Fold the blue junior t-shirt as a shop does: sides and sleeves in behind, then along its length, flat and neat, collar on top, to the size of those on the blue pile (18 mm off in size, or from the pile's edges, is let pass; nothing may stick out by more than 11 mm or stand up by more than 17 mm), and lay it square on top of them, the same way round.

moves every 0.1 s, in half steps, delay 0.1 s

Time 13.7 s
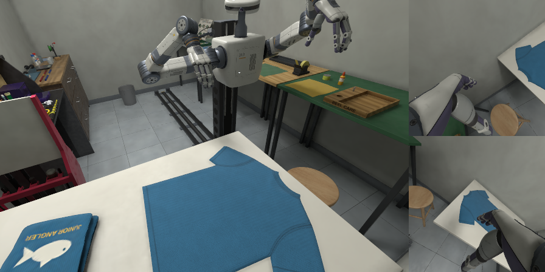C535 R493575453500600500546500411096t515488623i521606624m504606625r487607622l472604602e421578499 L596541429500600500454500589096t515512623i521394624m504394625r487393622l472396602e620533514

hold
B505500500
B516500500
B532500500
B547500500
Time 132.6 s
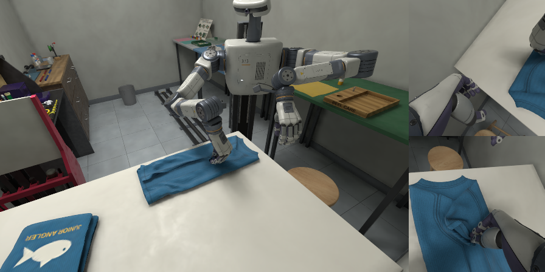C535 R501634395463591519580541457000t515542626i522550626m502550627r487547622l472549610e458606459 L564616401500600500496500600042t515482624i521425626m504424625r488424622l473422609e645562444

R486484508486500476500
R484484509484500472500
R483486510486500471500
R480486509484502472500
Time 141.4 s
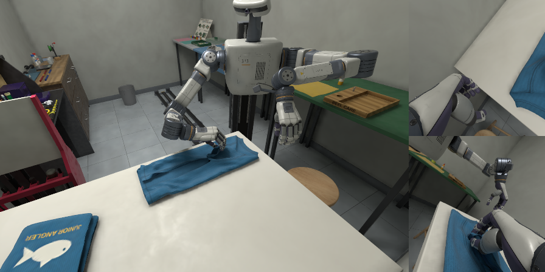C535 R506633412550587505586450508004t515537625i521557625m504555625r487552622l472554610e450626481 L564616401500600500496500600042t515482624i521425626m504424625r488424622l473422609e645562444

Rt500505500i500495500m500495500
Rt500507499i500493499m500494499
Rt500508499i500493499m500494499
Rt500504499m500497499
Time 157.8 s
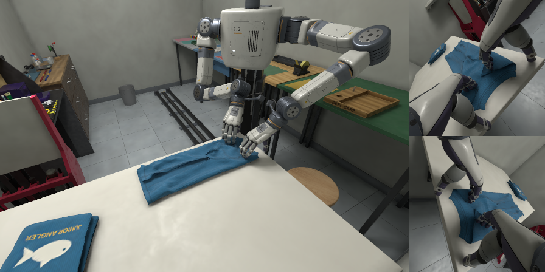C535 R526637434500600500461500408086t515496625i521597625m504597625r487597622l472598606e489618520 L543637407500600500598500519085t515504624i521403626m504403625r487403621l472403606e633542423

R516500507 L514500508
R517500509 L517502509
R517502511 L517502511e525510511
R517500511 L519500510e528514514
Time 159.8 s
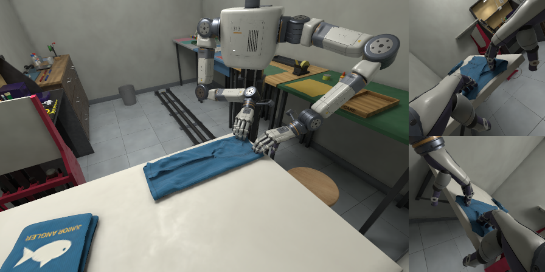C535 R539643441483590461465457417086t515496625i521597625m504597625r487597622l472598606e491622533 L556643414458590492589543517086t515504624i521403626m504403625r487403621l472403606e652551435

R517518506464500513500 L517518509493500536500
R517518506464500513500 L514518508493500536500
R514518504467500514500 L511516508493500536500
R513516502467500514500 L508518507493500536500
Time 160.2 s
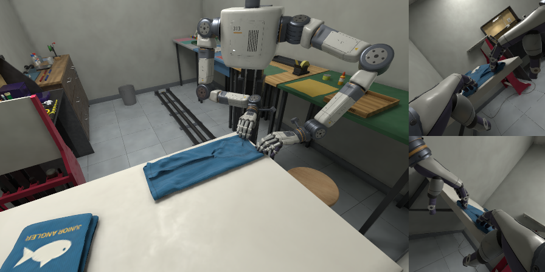C535 R543646442475577441470436429086t515496625i521597625m504597625r487597622l472598606e493622534 L559646415438577488576563515085t515504624i521403626m504403625r487403621l472403606e653559438

R512514500468498513500e509498483 L506516506493500536500
R509512500470498512500t500503500i500498500m500497500r500498500l500498501 L502512503492500532500t500497500i500503500m500502500r500503500l500502501
R503502496480500509500t500505501i500496501m500498500r500494500l500495502 L501502502496500521500t500494501i500502500r500505500l500504502
R500492496t500503500i500495500m500496500r500496500l500496502 L497490499t500496500i500503500m500504500
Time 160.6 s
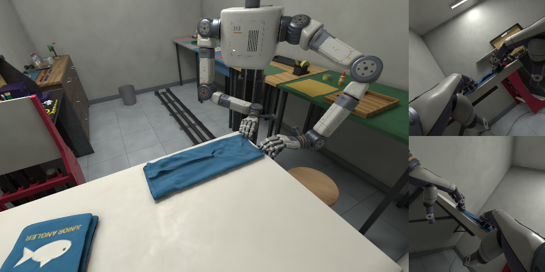C535 R545648441470560426477420444085t515497625i521596625m504597625r487597622l472598606e494622532 L559648416422561485559580512084t515503624i521404626m504404625r487403621l472403606e649569438

R498482497t500499500i500499500m500499500r500494500l501496502 L496482500i499500500m500501500r500504500l500504501
R498482497t500506500i500497500m500498500 L496480500t500492500i500504500m500502500r500501500l500501500
R499488498t500502499i500499500m500498500r501500500l501500500 Lt500499500i500501500l500499500
Rt500505500i500496500r500497500l500497501 Lt500490501i500506501m500504500
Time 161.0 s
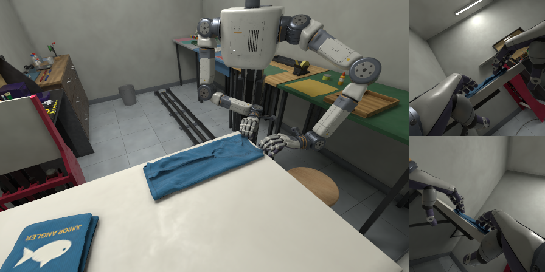C535 R545645441468557424478418447079t515500625i521593625m504594625r487590622l473592608e495621531 L559645417420557484556582511076t515498625i521406626m504406625r487408621l472408608e649569439

Rt500499499i500501500r500502500l500501499 Lt500503500i500501500m500501500
Ri500501500
Rt500498500l500503499 Lt500506499i500498499
R497498499t500496500i500503500m500503500r500504500 L499496498t500506499i500496499m500497500r500497500l500498499
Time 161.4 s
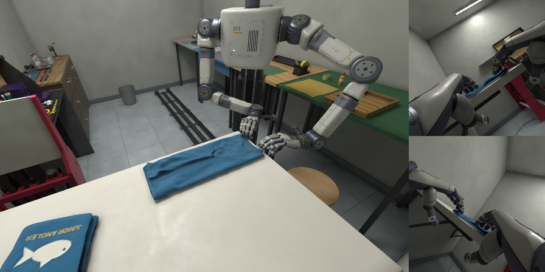C535 R545645440468557424478418447074t515503624i521591626m504592625r488591622l473592608e494621531 L559645416420557484556582511071t515495625i521410626m504408625r487408621l472406607e649568439

R492494498i500503500r500504500l500501500 L494492494
R484490495t500494500i500506500m500506500r500506500l500505498 L489490488t500506500i500494500m500494500r500494500l500495498
R475492491m500504500 L478494485
R467496486t500494500i500506500m500506500r500506500l500506497 L471498482t500506500i500494500m500494500r500494500l500495498
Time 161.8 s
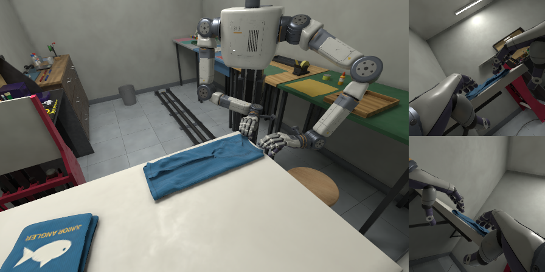C535 R544644440468557424478418447082t515499624i521595626m504595625r488596622l472595607e493621531 L558644415420557484556582511081t515502624i521405625m504405625r487405621l472404606e649568438

R461502483 L464502481
R460502481 L463502479e471508484
R460504481 L461504478e468510484
R464508481 L464508481e469512485
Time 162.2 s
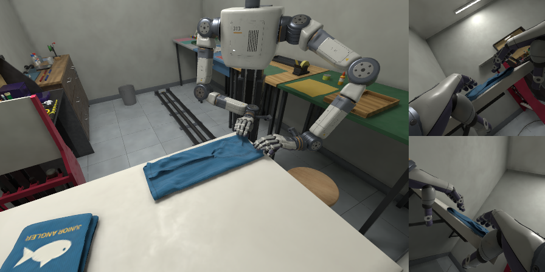C535 R537644437468557424478418447094t515493624i521601626m504601625r487601622l473599605e488621531 L552644412420557484556582511093t515507624i521399625m504399625r487399621l472400605e645569436

R471516484l499502499 L471514484e472516491
R481520490 L481518490e476516495
R491522496 L491522496e481518499
R496522497 L497522499e484516500
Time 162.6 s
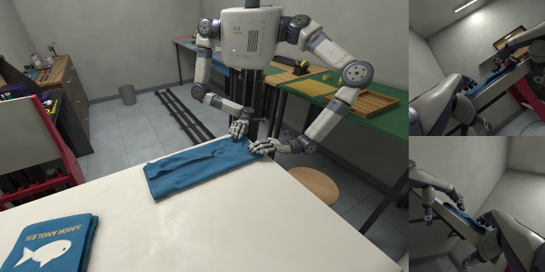C535 R531646434468557424478418447094t515492624i521601626m504601625r487601622l472599605e485620530 L546646409420557484556582511093t515508624i521399625m504399625r487399621l472400605e640572434

R500518500 L500520500
R500512500 L500514500
hold
R500504500
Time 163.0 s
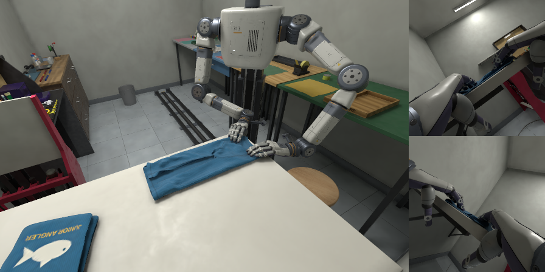C535 R531649434468557424478418447094t515492624i521601626m504601625r487601622l472599605e485620530 L546649409420557484556582511094t515508624i521399625m504399625r487399621l472400605e637574434

hold
hold
R503502501i500499500 L501502502
R504502503m500499500 L504502503i500501501m501501500
R509502504 L509502504
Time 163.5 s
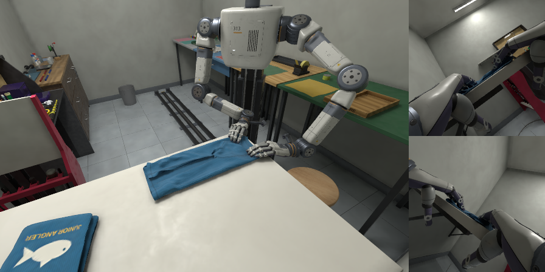C535 R531650434468557424478418448095t515492624i521602625m504602625r487602622l472599605e486620530 L546650409420557484556582511094t515508624i521398625m504398625r487399621l472400605e637575434

R513502507i500498500 L512502505
R516502507i500498501m501498500 L516502507
R517500509 L517502509
R518500508i500497501 L519502510i500502500
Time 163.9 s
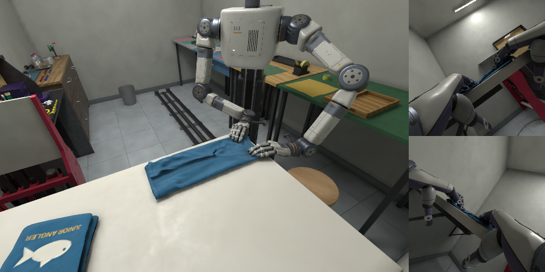C535 R533650435468557424478418447095t515492624i521603625m504602625r487602622l472599605e487620530 L548650410420557484556582511095t515508624i521398625m504398625r487399621l472400605e639574435

R518500508 L517502511m500502500
R516502507i500497500m500497500 L516502507i500503500
R513502507m500497501 L513502507
hold
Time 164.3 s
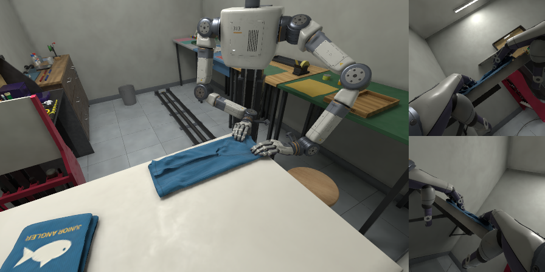C535 R536650437468557424478418448094t515492624i521601625m504602625r487602622l472599605e489621531 L551650411420557484556582511094t515508624i521398625m504398625r487398621l472400605e641574436

R504502503m500498501 Lm500502500
Ri500497501
Li500503501m500503500
hold
R503502501 L503502501
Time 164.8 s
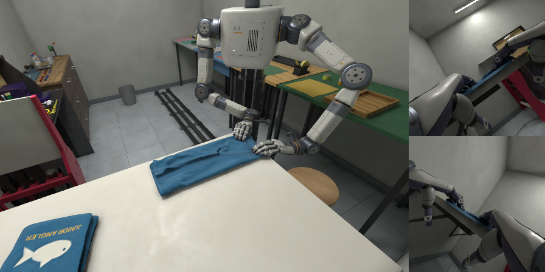C535 R537650437468557424478418448094t515492624i521601625m504602626r487602622l472600605e490621531 L552650412420557484556582511094t515508624i521398625m504398625r487399621l472400605e642574436

R506502503 L508502502m499503501
R512502505 L513502507i500503501
R518502508i501497501m500497500 L518502508
R522502511 L522502511
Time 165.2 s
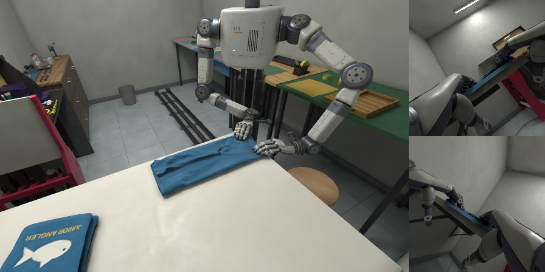C535 R538650438468557424478418448094t515492624i521601625m504602626r487602622l472600605e491621531 L553650413419557484556582511094t515508624i521399625m503399625r487399621l472400605e642573436

R523502512 L524502510
R522502511m500497500 L522502511m501503500
R521502509 L522502511
R518502508i500497501e510502497 L519502510
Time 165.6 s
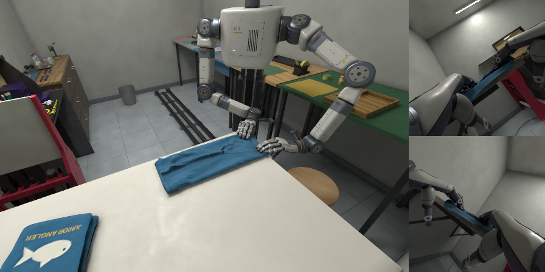C535 R542650440468557424478418448094t515492624i522601625m504601625r487602622l472600605e494621532 L557650415419557484556582511094t515508624i521399625m504399625r487399621l472400605e645573438

R516502507 L516502507
R509496504t500503501m500498500r500494500l500497502 L510498506t500497501m500502500r500506500l500504502
R504486500t500510502i499494501m500497500 L504486503t500490502i500505501m500503500
R501478497t500505500i500496500m500495500r500496500l500498501 L500478500t500498500i500501500m500501500e507482496
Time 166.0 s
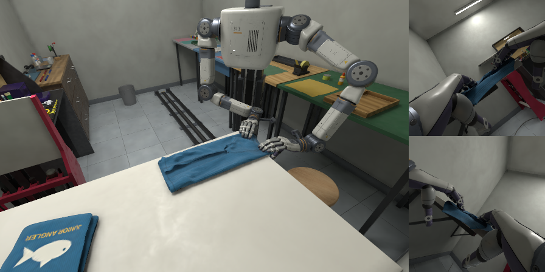C535 R545649441468557424478418448092t515494625i521600626m504600625r488599622l472598606e495622532 L560649416420557484556582511092t515506625i521400626m504400625r487401621l472402606e647572439

R498476497t500502499i500497499 L495476498t500494501i500503501m500502500
R498480497t500499499i500499499m500495500r500497500l500498501 L495480498t500502499i500502499m500505500r500502500l500501501
R498488497m500499500r500496500l500497501 L495486498t500499499
R497492495t500506500i500498500m500497500r500494500l500495502 L494490497i500503499m500505500r500504500l500503501
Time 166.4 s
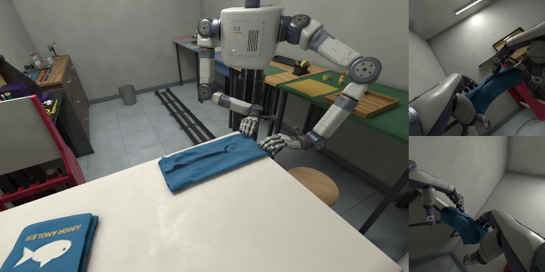C535 R545645441468557424478418447082t515498625i521595625m504595625r488595622l472596607e495621532 L559645416420557484556582511082t515501625i521404626m504404625r487405621l472405607e649569438

R493494492t500503500i500495500m500496500r500497500l500498501 L490494494t500498499i500504500m500504500
R491494491t500503500i500495500m500495500r500496500l500497501 L484494493t500496500i500505500m500505500r500505500l500504502
R489494492t500503500i500495500m500495500 L482494492t500495500i500505500m500505500
R492494493i500495500m500495500r500495500l500496501 L484494493t500495500i500504500m500505500r500505500l500504501
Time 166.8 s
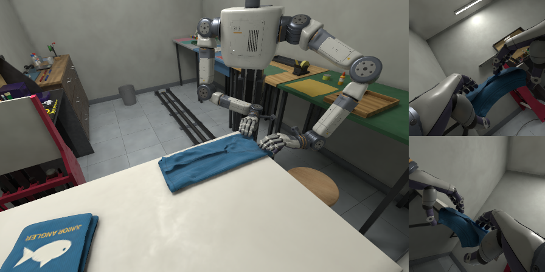C535 R544644440468557424478418447074t515502625i521591625m504591625r488590622l472592608e494621531 L557644415420557484556582511075t515499624i521409625m504409625r488410621l472408608e649568438

R492494493i500495500m500496500l500497501 L486496496t500496500i500505500m500504500
R494494494t500503500i500495500m500495500r500495500l500495501 L489496497t500496500i500505500m500505500r500505500l500504500
R494496494t500503500i500496500m500496500 L489494497t500495500i500505500l500503500
R495496496t500508500i500495500m500495500r500495500l500495500 L491494496i500505500m500505500r500505500l500505500
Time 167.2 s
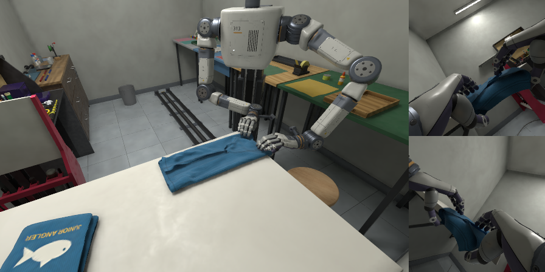C535 R542643438468557424478418447064t515506625i521585625m504585625r488585622l472587610e492621531 L555643414420557484556582511064t515494624i521415625m504415625r488415621l472413609e648568437

R495494496t500503500m500496500 L491494496t500496500i500504500m500504500
R498494497t500503500i500495500m500495500r500495500l500497500 L495494498t500496500i500505500m500505500r500505500l500505500
R503494496t500503500m500496500l500497500 L497494499t500495500i500504500m500504500l500503500
R503496498 L503496501
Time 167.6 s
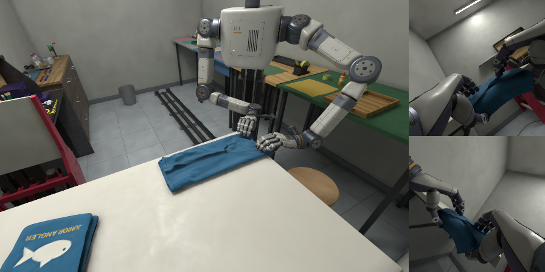C535 R541642438468557424478418447054t515510625i521580625m504580625r488580622l472582609e492621531 L553642414420557484556582511053t515489624i521420625m504420625r488420621l472419609e647568437

Rt500504500 Lt500499500m500501500r500505500l500504500
Rt500501500i500499500r500497500l500497500 Lt500493500i500504500m500502500r500507500l500506500
Rt500506499i500495500m500497500r500493500l500494500 Lt500498500i500501500m499500500r500500501l500499500
Rt500501500i500499500m499500500r500499500l500499500 Lt500493499i500504499m500503499r500504500l500504500
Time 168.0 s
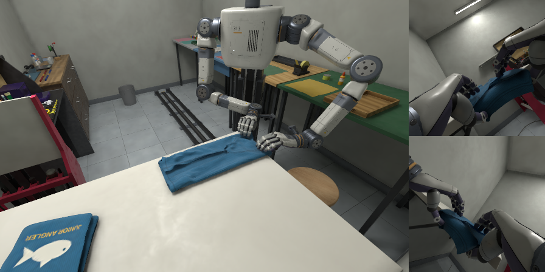C535 R542642437468557424478418447049t515514625i521578625m504578625r488577622l472579609e492621530 L554642414420557484556582511045t515484624i521424625m504423625r488426621l472424609e648567437

Rt500501500i500501500m500501500r500502500l500503500 Lt500501500i500498500m500499500r500496500l500496500
hold
hold
Rr500501500
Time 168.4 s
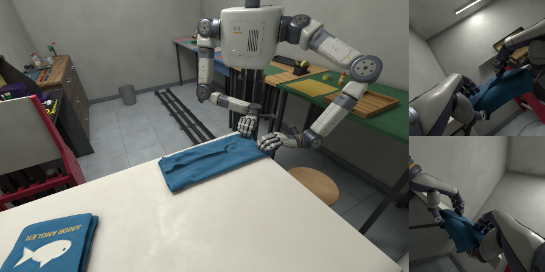C535 R542642437468557424478418447048t515515625i521578625m504578625r488577622l472580610e492621530 L554642414420557484556582511045t515483624i521423625m504423625r488423621l472420609e648567437

hold
R500498500t500504500i500499500m500499500r500495500l500494500 Lt500502500i500499500m500499500r500499500l500499500
R502496499t500511499i500495500m500497500 L504500500
R504494500t500505500m500495500r500496500l500496500 L506502499t500503500i500497500m500497500r500497500l500497500
R504494500t500501500i500499500m500499500r500497500l501497500 L511504499m500498500
R504494500t500505499i500497499m500498499r500496500l501496500 L511504499t500503500i500496500m500497500r500496500l500496500
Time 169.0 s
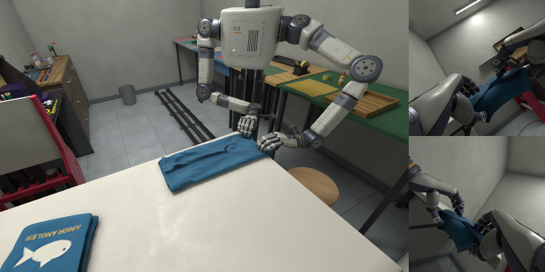C535 R542641437468557424478418447037t515523624i521574625m504576625r488573622l472575610e492621530 L554642414420557484556582511049t515485624i521421625m504421625r488421621l472419609e648567437

R503496498t500502500i500496500m500495500r500498500l500498500 L512504498
R503496498t500504500m500495500r500496500l500497500 L511502496t500504500i500496500m500496500r500496500l501497500
R503494498i500497501 L511504496
R504494500t500504500i500496500m500495500r500495500l500495500 L512504498t500505500i500496500m500495500r500496500
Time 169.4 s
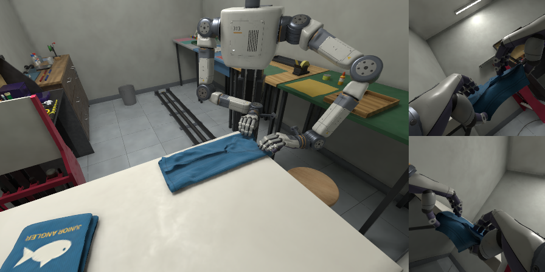C535 R543640437468557424478418447031t515525624i521570625m504571625r488570622l472572610e493621530 L556642413420557484556582511056t515488624i521417625m504418625r487417621l472414609e649567437

R504496500i500495500 L514504497m500497500l500499500
R504500500t500504500i500494500m500495500r500495500l500495500 L514504497t500504500i500497500m500496500r500497500l500497500
R504502500t500504500i500495500m500495500 L514504497m500498500r500498500
R504502500t500504500i500495500m500495500r500495500l500495500 L512502498l500498500
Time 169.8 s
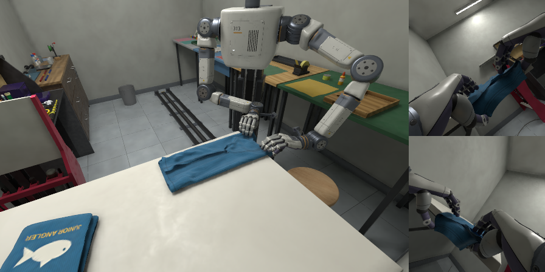C535 R544639437468557424478418447023t515528624i521565626m504566625r488565622l472567610e493621530 L559643412420557484556582511065t515493624i521413625m504413625r487413621l473412609e649567438

R504500500t500504500i500496500m500495500 L510500497l500499500
R503500498t500504500i500495500m500495500r500495500l500495500 L508500498
Rt500504500m500495500 L507500496
R500502496t500504500i500494500m500495500r500495500l500494500 L507500496
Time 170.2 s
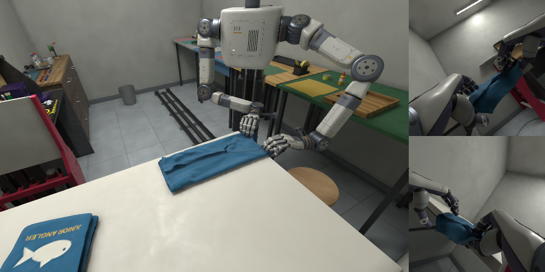C535 R544640437468557424478418447012t515533624i521560626m504560625r488560622l472562610e494621530 L561643412420557484556582511067t515494624i521412625m504412625r487412621l473410609e650567438

R498502497t500504500i500494500m500495500r500495500l500494500 L505500497
R498502497t500504500i500494500m500495500r500495500l500494500 L504500500
R499502498t500505500i500493499m500495500r500494500l501494499
Rt500506499i500493498m500494499r500494500l501494499
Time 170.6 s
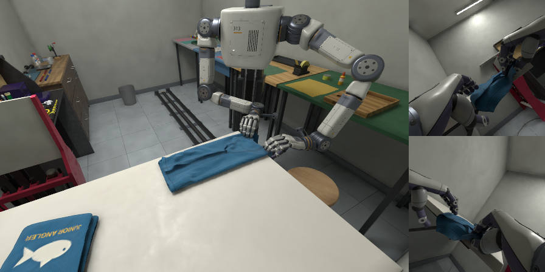C535 R544640436468557424478418447004t515536625i521554626m504555626r488554622l472555610e494621529 L562643411420557484556582511067t515494624i521412625m504412625r487412621l472410609e650567438

Rt500508499i500493498m500493499r500494500
Rt500511497i499493498m500496498r500496499
Rt501520493i499489496m500494496
Rt502528489i498484493m501491495
hold
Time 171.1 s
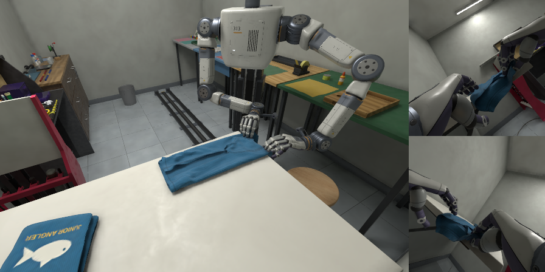C535 R544639436468557424478418448002t515537625i522552626m503554626r487549623l473549609e494621529 L562643412420557484556582511067t515494624i521412625m504412625r487412621l472410609e650567438

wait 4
L499500498t500501500i500498500m500498500r500498500l500499500
L492506493t500503500i500496500m500497500r500496500l500497499
L484512488t500506500i500494500m500494500r500494500l500495498
L471514482e471514484
